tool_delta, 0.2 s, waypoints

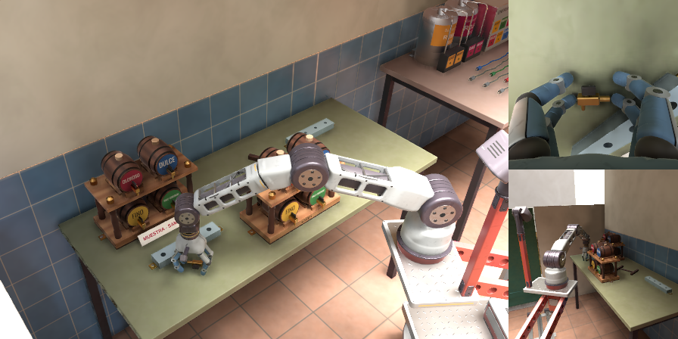R -192 1314 1128, 0 100 0, -99 0 16, 55, tips 19 -35 146, 18 35 146, -18 36 146, -18 -35 146. Base. Camera 1329, 0 63 78, 100 0 0

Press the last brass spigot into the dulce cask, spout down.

R500500500500499500480t500510499i500486498m500487498r500513498 B500500500
